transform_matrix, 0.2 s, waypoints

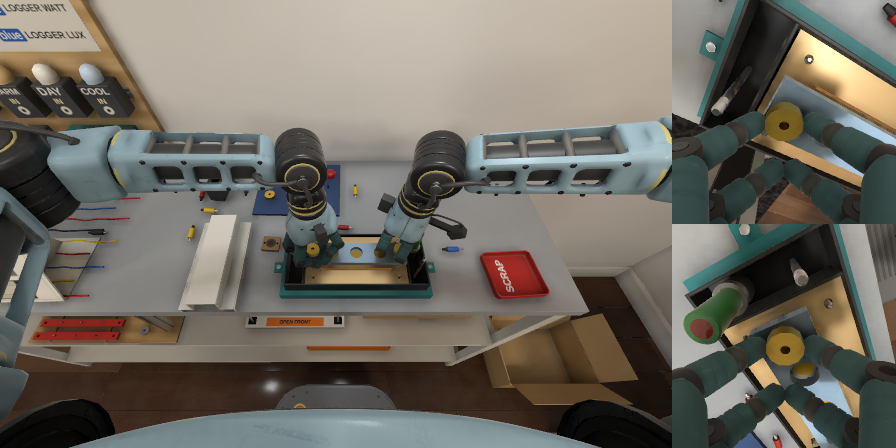R 406 -112 890, 5 10 -99, -91 42 0, 23, tips 18 -19 130, 19 20 131, -19 8 127, -19 -7 127. L 382 37 890, -9 -5 -99, 48 -88 0, 23, tips 19 20 130, 19 -20 131, -19 -7 128, -19 7 128. Base. Head 0 55. Camera 126 -1 1363, 57 0 -82, 0 -100 0
right matrix: -0.420 -0.906 0.048 0.406 -0.901 0.423 0.098 -0.112 -0.109 -0.002 -0.994 0.890; gripper: 0.023; thumb: 0.018 -0.019 0.130; index: 0.019 0.020 0.131; middle: -0.019 0.008 0.127; ring: -0.019 -0.007 0.127
left matrix: 0.875 0.475 -0.093 0.382 0.473 -0.880 -0.045 0.037 -0.104 -0.005 -0.995 0.890; gripper: 0.023; thumb: 0.019 0.020 0.130; index: 0.019 -0.020 0.131; middle: -0.019 -0.007 0.128; ring: -0.019 0.007 0.128
base: 0.000 0.000 0.000
head: 0.001 0.961

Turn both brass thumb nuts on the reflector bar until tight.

right matrix: 0.104 -0.995 -0.008 0.397 -0.989 -0.104 0.101 -0.112 -0.101 -0.003 -0.995 0.892; gripper: 0.028; thumb: 0.018 -0.021 0.130; index: 0.019 0.022 0.131; middle: -0.019 0.011 0.127; ring: -0.019 -0.009 0.127
left matrix: 0.506 0.860 -0.058 0.389 0.856 -0.510 -0.086 0.031 -0.104 -0.006 -0.995 0.892; gripper: 0.027; thumb: 0.019 0.022 0.130; index: 0.019 -0.022 0.131; middle: -0.019 -0.010 0.127; ring: -0.019 0.010 0.128
